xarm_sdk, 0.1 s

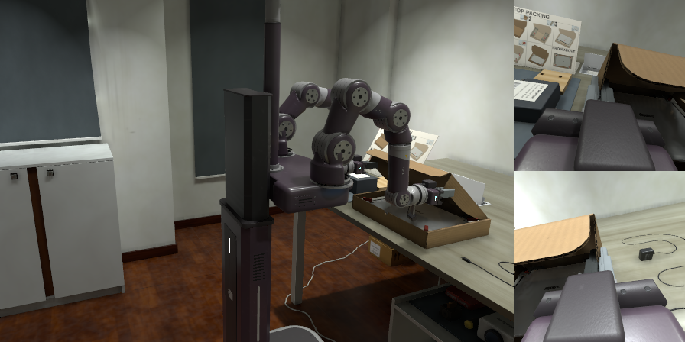R 531 -205 195, 100 -1 -6, -1 -100 1, 7. L 523 200 194, 100 1 -4, 1 -100 0, 7. Base. Camera -620 -1229 662, 37 89 -27, 92 -38 1
right.set_servo_cartesian([531.5, -205.0, 194.6, 171.4, -86.7, 7.8])
right.set_gripper_position(60)
left.set_servo_cartesian([523.5, 199.7, 193.7, -178.6, -87.9, -1.1])
left.set_gripper_position(60)
base.move(0.0, 0.0, 0.0)

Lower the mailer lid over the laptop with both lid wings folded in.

right.set_servo_cartesian([521.8, -203.0, 170.0, 173.1, -86.3, 6.3])
right.set_gripper_position(38)
left.set_servo_cartesian([514.2, 199.4, 168.1, -177.6, -87.4, -2.0])
left.set_gripper_position(38)
